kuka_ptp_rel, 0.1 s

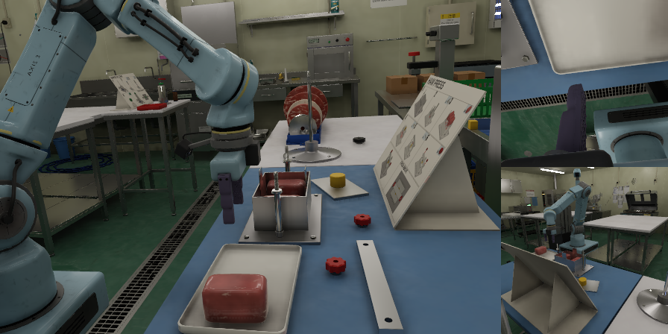R joints 25 32 -69 118 20 65 -44, 155 -397 129, 1 0 -100, -100 -3 -1, 72. Torso joints 482. Camera -492 -551 364, 95 19 -27, 17 -98 -8

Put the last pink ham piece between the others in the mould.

PTP_REL {A1 2.63, A2 -0.34, A3 0.23, A4 1.90, A5 1.06, A6 -1.95, A7 -3.02}
GRIP(72.0)
